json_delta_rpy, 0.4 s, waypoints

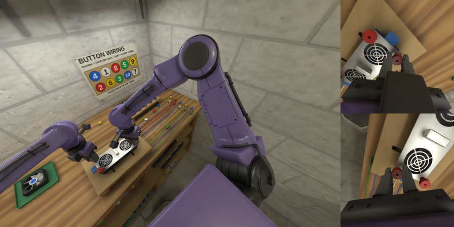R 462 -94 97, 0 -1 -100, 74 68 -1, 24. L 508 95 98, 0 1 -100, 74 68 0, 24. Base. Camera 112 -51 629, 53 -44 -72, -63 -77 0

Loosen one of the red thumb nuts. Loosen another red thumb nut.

{"right": {"position": {"x": -0.1, "y": 1.1, "z": -0.1}, "rotation": {"roll": 0.4, "pitch": 0.0, "yaw": 57.2}, "grip": 0.00}, "left": {"position": {"x": 0.1, "y": 0.1, "z": -0.2}, "rotation": {"roll": -0.2, "pitch": -0.1, "yaw": 57.3}, "grip": 0.00}}
